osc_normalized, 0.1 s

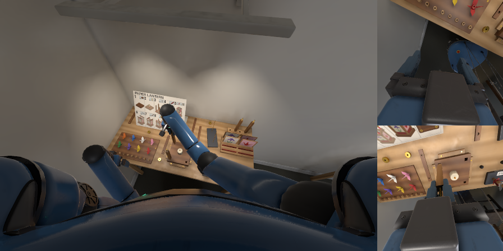R 501 108 205, 0 0 -100, -22 -97 0, 17. L 292 396 216, 9 8 -99, 0 -100 -8, 94. Base. Camera 99 0 927, 54 0 -84, 0 -100 0

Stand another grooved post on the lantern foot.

[0.005, 0.007, -0.009, 0.000, 0.000, 0.000, 0.99, 0.000, 0.000, 0.000, 0.000, 0.000, 0.000, -1.00, 0.000, 0.000, 0.000]
